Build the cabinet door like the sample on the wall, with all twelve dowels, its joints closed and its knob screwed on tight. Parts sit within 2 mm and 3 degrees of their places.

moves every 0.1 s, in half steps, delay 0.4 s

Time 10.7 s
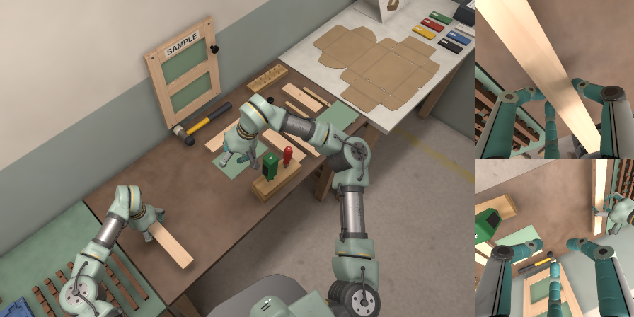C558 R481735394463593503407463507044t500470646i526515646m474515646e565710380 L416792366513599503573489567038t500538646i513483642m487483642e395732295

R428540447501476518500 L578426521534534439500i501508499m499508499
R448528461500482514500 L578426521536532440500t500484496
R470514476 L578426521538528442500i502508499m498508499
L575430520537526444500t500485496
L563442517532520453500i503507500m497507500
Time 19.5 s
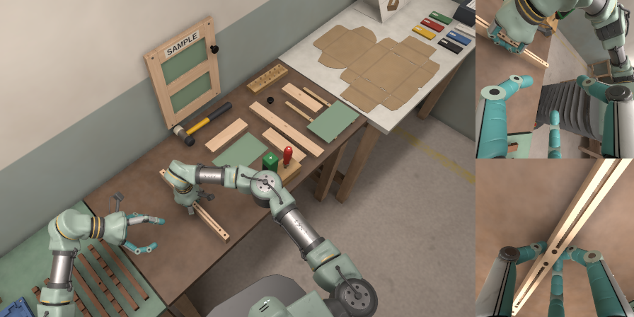C558 R447802391502600502427503432014t500477647i507509642m494509642e513735370 L428755350583553517551415511078t500547647i541476647m460476646e382744272

Rt500495500i514504504m485504504
Ri513503504m486503504
Rt500501500i508502502
Rt500501500m496501501
hold
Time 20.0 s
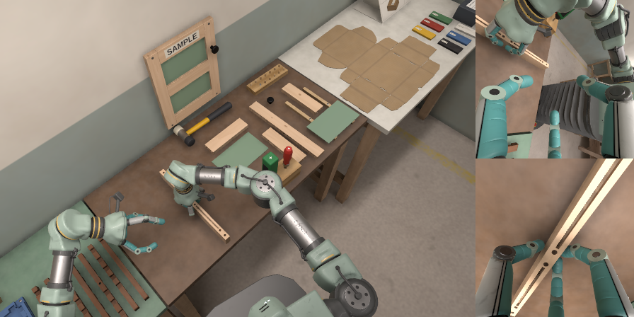C558 R447802391502600502427503432036t500469646i520514645m480514645e513736370 L428755350583553517551415511078t500547647i541476647m460476646e382744272

hold
R504466499m499500500
R504434499
R504398499
R504382497
R504390497
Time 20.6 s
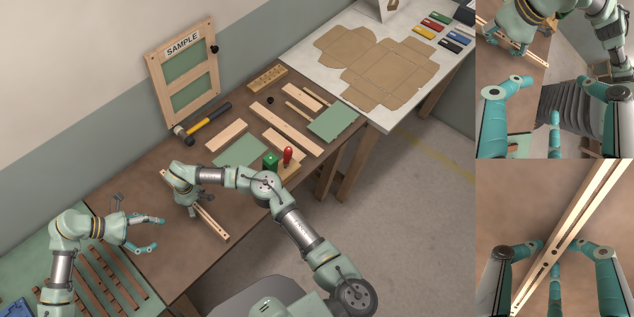C558 R447802391502600502427503432043t500470647i525515646m475515646e513735370 L428755350583553517551415511078t500547647i541476647m460476646e382744272

R504412497
R504444497
hold
hold
hold
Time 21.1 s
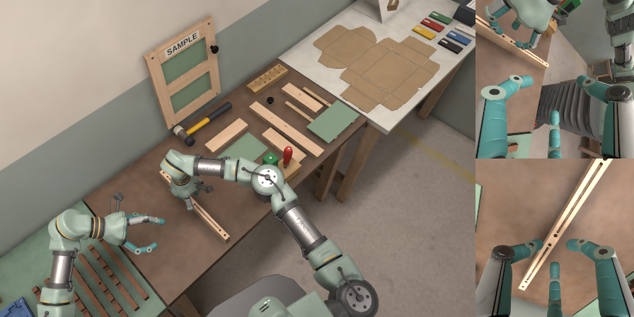C558 R447782391502600502427503432043t500470647i525515646m474515646e514723369 L428755350583553517551415511078t500547647i541476647m460476646e382744272

hold
hold
B500497504
B499491512
B498484521
B497478529
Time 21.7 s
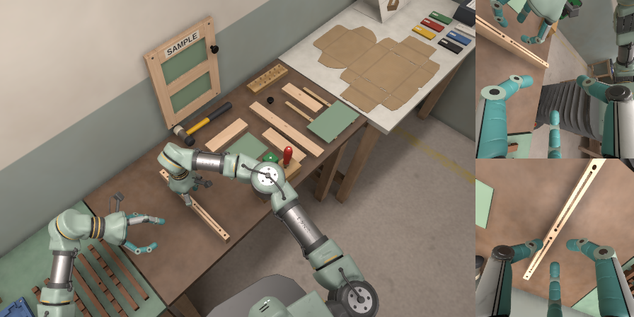C558 R447779391502600502427503432043t500470647i525515646m474515646e514720369 L428755350583553517551415511078t500547647i541476647m460476646e382744272

B496472537
B496467545
B496461552
B496456558
B495451564
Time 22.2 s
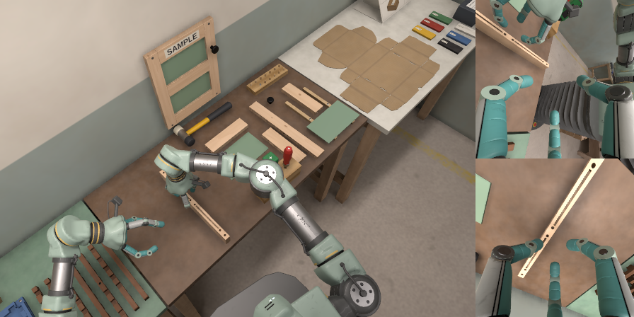C558 R444779389502600502432503427043t500470647i525515646m474515646e513720372 L429755346582553522551415515078t500547647i541476647m460476646e390744264

B495448570
B495444574
B495441578
B495439581
R504498501 B495438583
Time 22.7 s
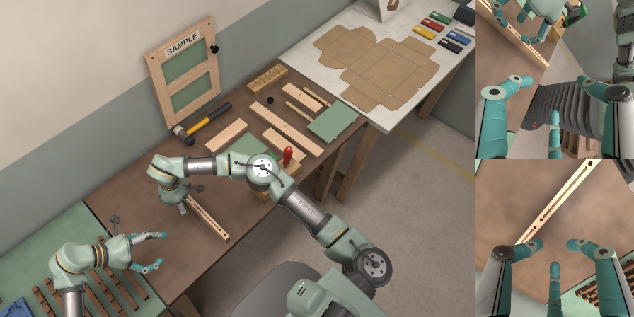C558 R439779380502600503449503414043t500470647i525515646m474515646e509720378 L432755335576553539546415525078t500547647i541476647m460476646e413744246

B495437584
B495437584
B495437584
B495438582
B495440580
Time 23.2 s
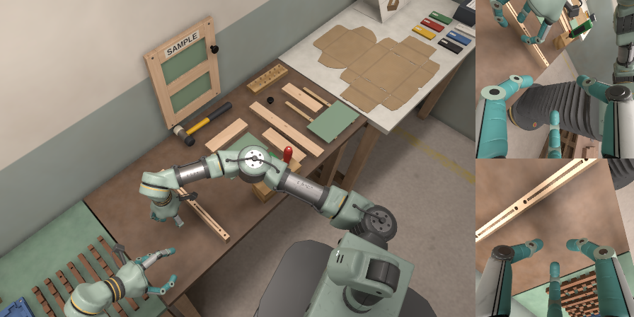C558 R434779367501600503476503403043t500470647i525515646m474515646e502720385 L441755322561553560537415537078t500547647i541476647m460476646e449744231

B495442576
B496445572
B496449567
B496454562
B495459556
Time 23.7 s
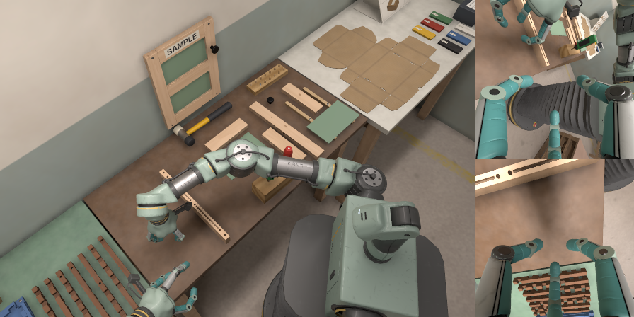C558 R434779353500600503507503400043t500470647i525515646m474515646e493720390 L454755312540553575524415547078t500547647i541476647m460476646e489744227

B496464549
B496469541
B497475533
B498481525
B499488517
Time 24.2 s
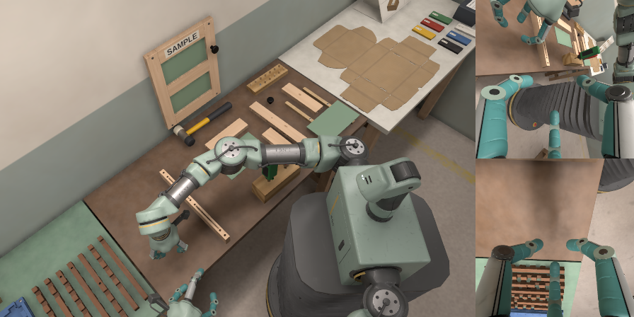C558 R437779341499600503531503405043t500470647i525515646m474515646e485720392 L466755307520553583512415551078t500547647i541476647m460476646e517744232

B499494508
hold
hold
hold
hold
